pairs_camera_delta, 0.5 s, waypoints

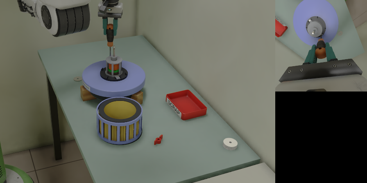R -114 -252 1712, -4 83 55, -99 -8 5, 30. Base. Camera 998, 3 -84 -54

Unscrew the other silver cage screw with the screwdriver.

position x=+1 y=+1 z=+3 rotation rx=+2.3 ry=-55.1 rz=-36.2 grip=-9 | base forward=+0 left=+0 turn_left=+0.0
